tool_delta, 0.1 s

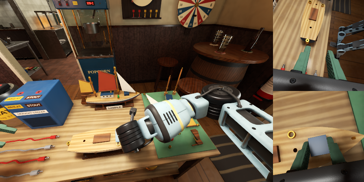R -32 464 244, -7 87 50, 99 0 13, 37. L -424 315 150, 70 71 10, 14 0 -99, 34. Base. Head -8 39. Camera 585, 0 63 77, 100 0 0

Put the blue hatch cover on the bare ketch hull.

R498500504500500500497 L500500500 E500500
